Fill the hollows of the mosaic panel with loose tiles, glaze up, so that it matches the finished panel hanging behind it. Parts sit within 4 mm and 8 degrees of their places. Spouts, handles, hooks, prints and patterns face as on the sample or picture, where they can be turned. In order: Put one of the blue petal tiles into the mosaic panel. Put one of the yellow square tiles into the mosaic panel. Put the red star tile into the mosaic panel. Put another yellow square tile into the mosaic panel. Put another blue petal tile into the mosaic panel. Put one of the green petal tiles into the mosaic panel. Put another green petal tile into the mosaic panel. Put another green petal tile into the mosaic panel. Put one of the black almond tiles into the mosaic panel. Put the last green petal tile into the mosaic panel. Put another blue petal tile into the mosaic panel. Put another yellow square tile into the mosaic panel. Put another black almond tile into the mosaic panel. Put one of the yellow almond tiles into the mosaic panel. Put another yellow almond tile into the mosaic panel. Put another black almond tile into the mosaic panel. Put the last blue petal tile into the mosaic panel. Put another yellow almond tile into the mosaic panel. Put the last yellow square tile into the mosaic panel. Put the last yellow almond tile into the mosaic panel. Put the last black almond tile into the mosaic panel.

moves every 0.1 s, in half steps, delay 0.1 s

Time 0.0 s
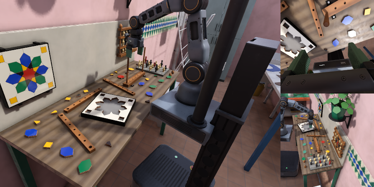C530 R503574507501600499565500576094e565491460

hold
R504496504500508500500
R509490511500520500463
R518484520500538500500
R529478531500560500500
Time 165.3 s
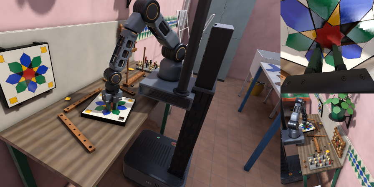C530 R478628436500600500584500555028e512504459

R440472517515458509500
R426478519519448510500
R420484523523442510500
R420490523525442508500
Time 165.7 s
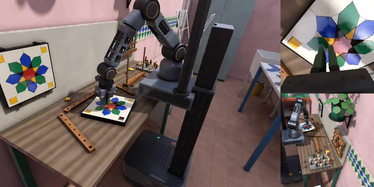C530 R464622440491599511560497580001e510505461

R419496525528442506500
R420500523530444505500
R422500521530446503500
R424498521532446501500
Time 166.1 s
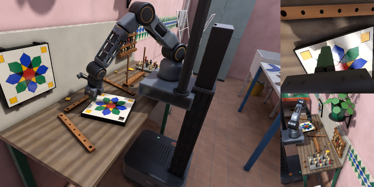C530 R446621445479595525522480595000e505512461

R426498523532448499500
R428498522532450497500
R428498520532452497500
R430500520533456495500
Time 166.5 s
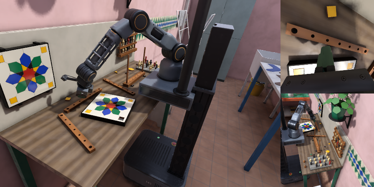C530 R432620449470589535489461591000e500518460

R432500520533458493500
R436500516533460493500
R444500515531466493500
R459500512522476496500
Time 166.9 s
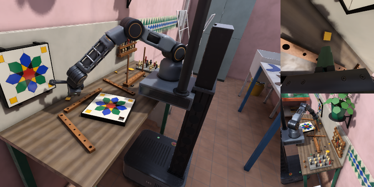C530 R417620452462581545460442571000e495527460

R473500508514484497500
R488498503506492499500
hold
hold
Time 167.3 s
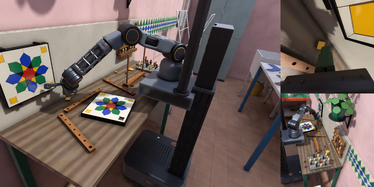C530 R411620454458576549450436558000e493533460

hold
hold
R497510508
R494522518
R492532525
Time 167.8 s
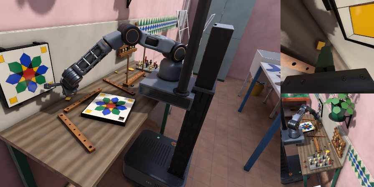C530 R410621455458576548450436558000e493533460

R492538527
R494536520
R495530510
R498524504
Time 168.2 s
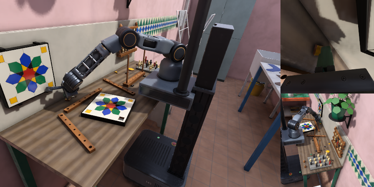C530 R408629460458577549450436558000e490539462

R502520502
R508510501500508500500
R516510501500518500500
R522512502500526498500
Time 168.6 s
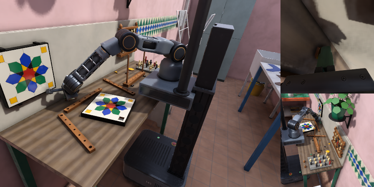C530 R409631460458576550452435559000e490541462

R528512503498530498500
R528512503498530498500
R528512503498530498500
R526512504500528498500
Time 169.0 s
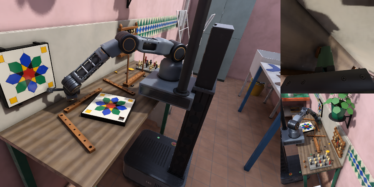C530 R413631460468576557464435567000e490543461

R524512504500524498500
R518512504498514496500
R510512503498506496500
hold
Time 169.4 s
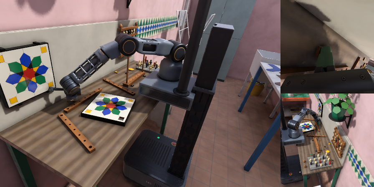C530 R416631460478576561475435572000e490546460

hold
R506494503
R508478501498502500540
R508466497490508503500
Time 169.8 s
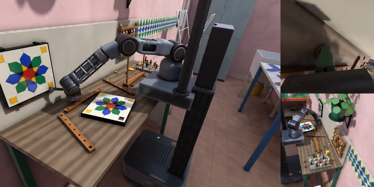C530 R417630461479576561475436572000e491543460

R515468493480514504500
R515480491469522505500
R515494489461528505500
R513500489457534504500
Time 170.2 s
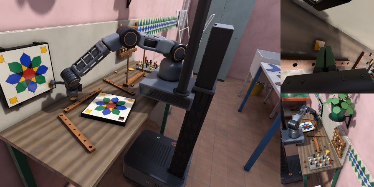C530 R419625459482584552485446583007e492535462

R511498491456538502500
R509498493456540500500
R505496494456540498500
R498496498460538494500
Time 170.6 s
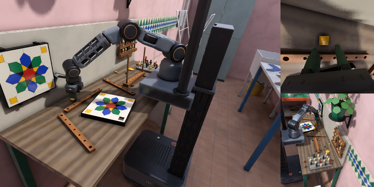C530 R422625457492596526511475596040e491529468

R490492503465532493500
R483492509474522494500
R481492512486512497500
R487496507
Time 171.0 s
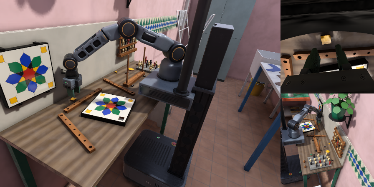C530 R420623458499600502534498594040e490528475

R494500503498502500500
hold
R500500500
hold
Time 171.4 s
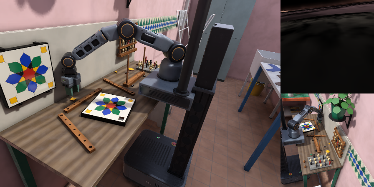C530 R418623459500600499536501593040e489529476

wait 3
R502500498
hold
R500500500
hold
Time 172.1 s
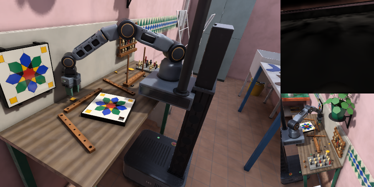C530 R418623458500600500536500593040e489529476

R498510502
R494528501500498500500
R494538501
R496534502
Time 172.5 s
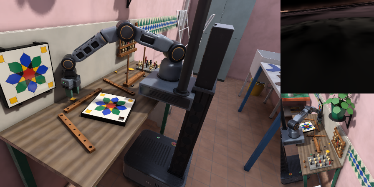C530 R417628459500600500535500594040e487533476

R500526500
R502524500
R500520500500500500460
R500512500
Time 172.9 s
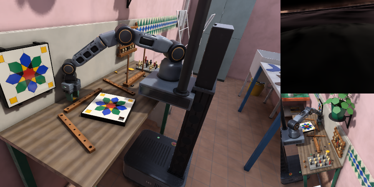C530 R417633459500600500535500594040e487536475

R500506500
hold
hold
hold
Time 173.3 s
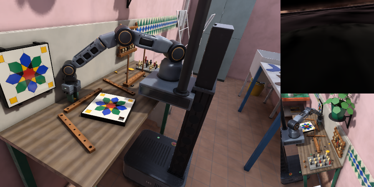C530 R417634459500600500535500594026e486538475

hold
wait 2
R502484500
R508468497
R530458483500498500500
